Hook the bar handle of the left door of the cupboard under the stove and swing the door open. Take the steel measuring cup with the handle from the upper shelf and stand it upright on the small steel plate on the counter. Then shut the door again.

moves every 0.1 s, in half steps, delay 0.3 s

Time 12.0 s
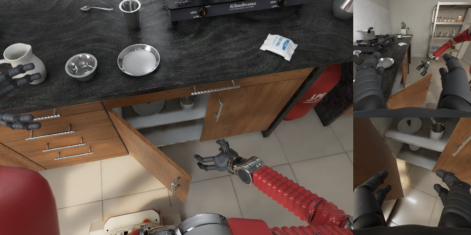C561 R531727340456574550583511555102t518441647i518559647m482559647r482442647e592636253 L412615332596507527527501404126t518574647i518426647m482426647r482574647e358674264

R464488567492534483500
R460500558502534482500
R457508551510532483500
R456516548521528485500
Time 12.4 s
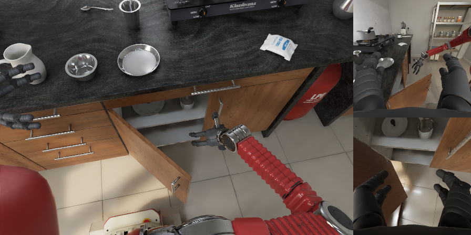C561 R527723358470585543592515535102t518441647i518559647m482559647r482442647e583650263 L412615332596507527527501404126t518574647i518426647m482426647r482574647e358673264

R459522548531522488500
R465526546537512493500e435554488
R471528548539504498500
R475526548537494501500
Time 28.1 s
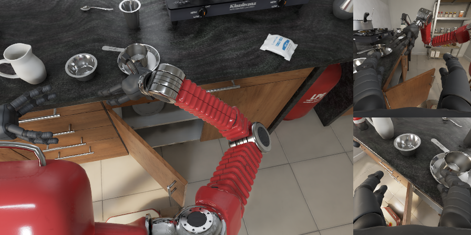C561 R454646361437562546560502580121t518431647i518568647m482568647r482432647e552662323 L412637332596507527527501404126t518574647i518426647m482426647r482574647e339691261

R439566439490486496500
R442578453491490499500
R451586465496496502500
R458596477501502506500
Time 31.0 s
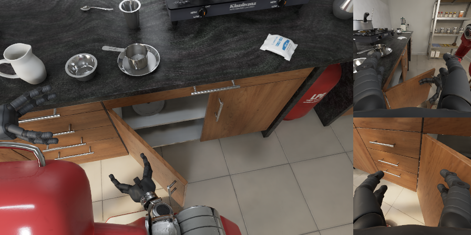C561 R453719318444532577581498559120t518432647i518568647m482568647r482432647e561695240 L412637332596507527527501404126t518574647i518426647m482426647r482574647e339691261

R561496580491496495500i500505498m500503499
R557494587491496495500i500505498
R550494590491496495500i500505498e540446588
R543494594e529452583
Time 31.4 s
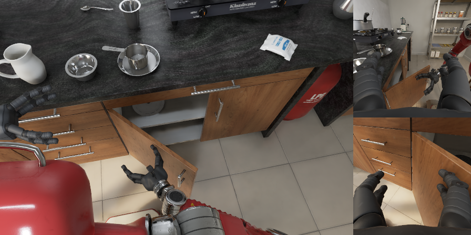C561 R464719329444536574579498561117t518432647i518565648m482567647r482432647e571688250 L412637332596507527527501404126t518574647i518426647m482426647r482574647e339691261

R535494596496498500500
R525496597497498501500i500501500
R513496593502498501500i500500501
R507498589i500498501
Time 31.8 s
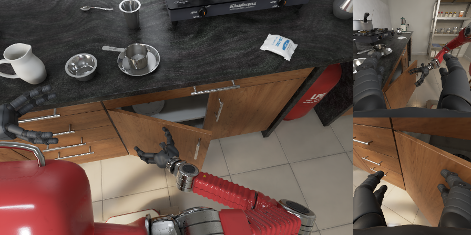C561 R474719348443541571578499563121t518432647i518569646m482568647r482432647e579678267 L412637332596507527527501404126t518574647i518426647m482426647r482574647e340691261

R499498574503500502500
R495498553503500502500
R496498533503500502500e489504521
R501498514
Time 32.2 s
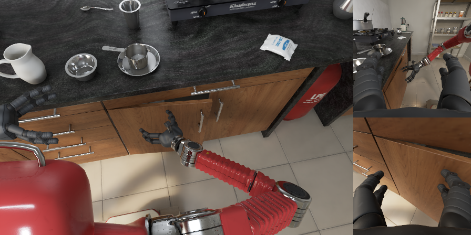C561 R476718367442540571577500564121t518432647i518569647m482568647r482432647e577675280 L412637332596507527527501404126t518574647i518426647m482426647r482574647e340691261

hold
R499496502
hold
R500496496i500502499
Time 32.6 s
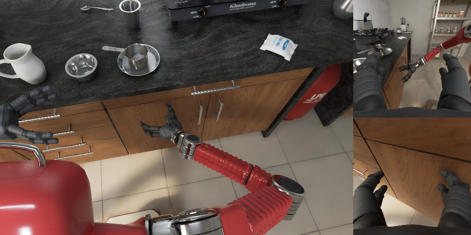C561 R476719373441538571577500564119t518432647i518567647m482568647r482432647e575676284 L412637332596507527527501404126t518574647i518426647m482426647r482574647e339691261

R502496485
R505496465
R509498444
R512498430
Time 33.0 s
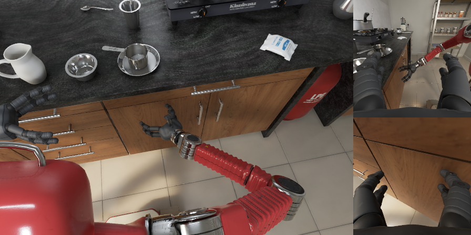C561 R476718373442538572577500563120t518432647i518568647m482568647r482432647e575676284 L412637332596507527527501404126t518574647i518426647m482426647r482574647e339691261

R514498424i500499500e517504431
R511498432e515502434
R509498447e510500450
R505496468e507498469
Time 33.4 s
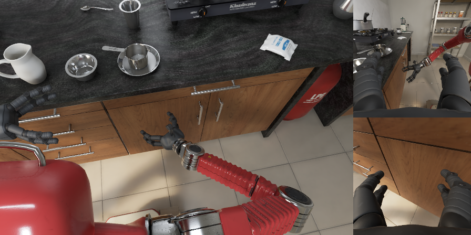C561 R478718361441538571577500564120t518432647i518569646m482568647r482432647e578676276 L412637332596507527527501404126t518574647i518426647m482426647r482574647e339691261

R502498485e502500485
Re500500496
hold
hold
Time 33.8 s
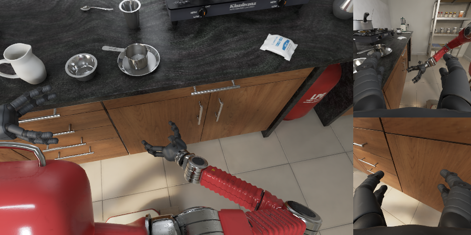C561 R480718352441538571577500564119t518432647i518568646m482568647r482432647e581676266 L412637332596507527527501404126t518574647i518426647m482426647r482574647e339691261

hold
hold
hold
R498498499
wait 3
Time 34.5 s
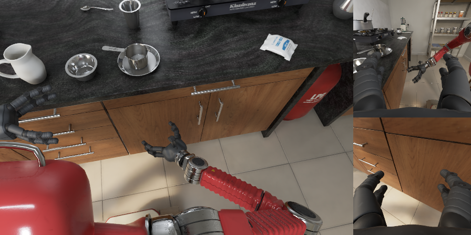C561 R480718352441538571577500564119t518432647i518568646m482568647r482432647e581676265 L412637332596507527527501404126t518574647i518426647m482426647r482574647e340691261

hold
hold
hold
hold
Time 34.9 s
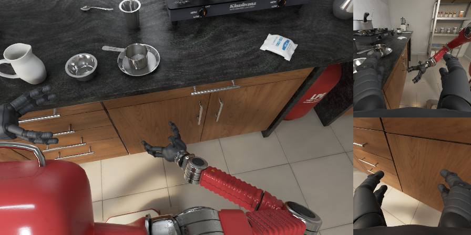C561 R480719352441538571577500564119t518432647i518568646m482568647r482432647e581676265 L412637332596507527527501404126t518574647i518426647m482426647r482574647e340691261

hold
hold
hold
hold
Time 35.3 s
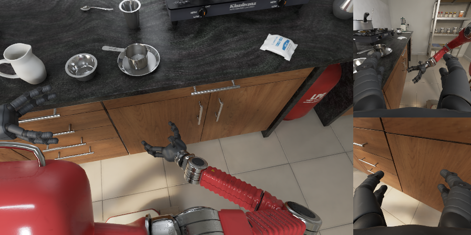C561 R480719352441538571577500564119t518432647i518568646m482568647r482432647e581676265 L412637332596507527527501404126t518574647i518426647m482426647r482574647e340691261

done
